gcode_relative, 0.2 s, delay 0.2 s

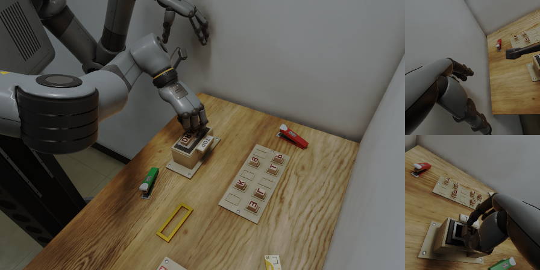R 494 41 96, 7 -3 -100, 73 -68 7, 9, tips 16 28 123, 25 63 124, 6 44 64, -14 42 57. L 444 274 231, 0 0 -100, -100 0 0, 96, tips 17 13 122, 29 -106 123, 6 -107 125, -18 -107 121. Base. Camera 611 -489 605, -13 70 -71, 99 12 -6

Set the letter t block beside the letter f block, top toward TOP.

T1 G91 G1 X6.8 Y-2.4 Z8.5 A0.0 B0.0 C0.0 S15.2
T1 M100 (thumb) 1.0 0.3 0.5
T1 M100 (index) 1.1 1.2 0.4
T1 M100 (middle) 0.0 -1.0 6.1
T1 M100 (ring) -0.1 -2.0 6.1
